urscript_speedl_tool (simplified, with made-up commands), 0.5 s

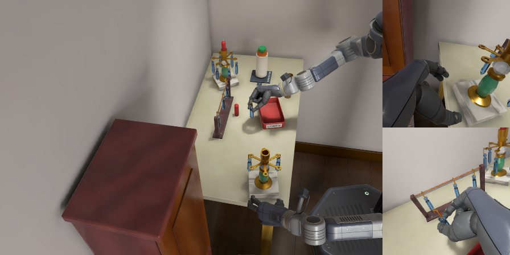R 140 1083 1091, -63 61 -49, -61 -1 79, 1, tips 16 35 124, 16 57 125, 6 44 68, -10 41 61, -22 40 55. L 143 1143 683, 0 64 77, 99 9 -7, 76, tips 15 -1 125, 24 -92 126, 6 -92 125, -10 -40 66, -21 -39 60. Base. Camera 1215, -8 73 68, 99 11 0

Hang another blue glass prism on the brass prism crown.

right: speedl(in_tool([0.051, -0.126, 0.066, 0.58, 0.04, -0.43]), a=5)
right: rq_move(254)
right: set_thumb([0.000, 0.000, 0.000])
right: set_index([0.000, 0.000, 0.000])
right: set_middle([0.000, 0.000, 0.000])
right: set_ring([0.000, 0.000, 0.000])
right: set_little([0.000, 0.000, 0.000])
left: speedl(in_tool([0.000, 0.000, 0.000, 0.00, 0.00, 0.00]), a=5)
left: rq_move(53)
left: set_thumb([0.000, 0.000, 0.000])
left: set_index([0.000, 0.000, 0.000])
left: set_middle([0.000, 0.000, 0.000])
left: set_ring([0.000, 0.000, 0.000])
left: set_little([0.000, 0.000, 0.000])
set_base([0.000, 0.000, 0.000])
